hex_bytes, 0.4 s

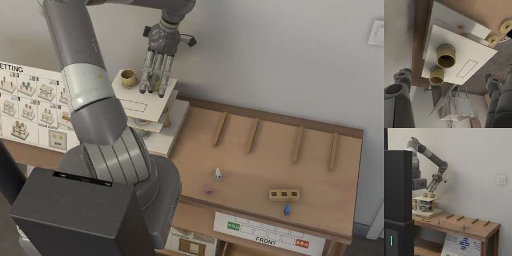R -202 1013 1092, -39 92 -3, 2 -3 -100, 152, tips 0 -90 177, 30 118 163, 0 90 178, -30 123 159. Camera 1302, -6 77 63, 100 7 0

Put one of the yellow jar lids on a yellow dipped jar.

7EE8E479B7D28037991C98008B080E8008127F7800760803800800800
